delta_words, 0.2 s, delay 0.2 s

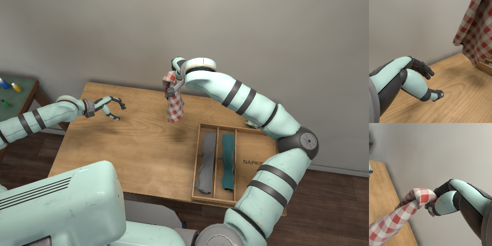R -1 617 494, -6 98 17, -35 -19 92, 0, tips 11 41 102, 17 47 105, 3 44 104. L -229 829 482, 64 75 -17, -30 4 -95, 38, tips 13 -14 105, 17 -64 105, 3 -65 105. Base. Camera 985, 3 88 47, 100 -3 0

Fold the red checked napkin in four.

R left 38 up 36 near 17 ccw 5t505521488i500482492m501493496 L left 17 up 4 near 10 tipnear 3 tipright 6 close 2t500500500i500500500m500501500
